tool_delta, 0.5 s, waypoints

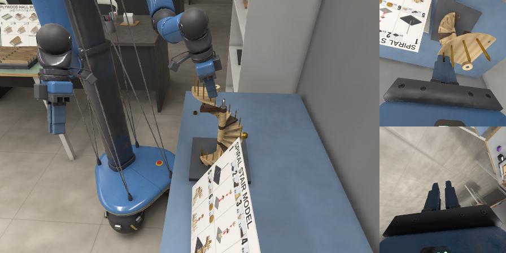R -352 425 514, -8 87 -49, 73 -28 -62, 16. L 64 436 695, 26 97 2, -5 -1 100, 3. Base. Camera 1544, -1 64 77, 100 2 0

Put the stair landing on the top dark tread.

R501500499 L503496502500500496497 B501500500
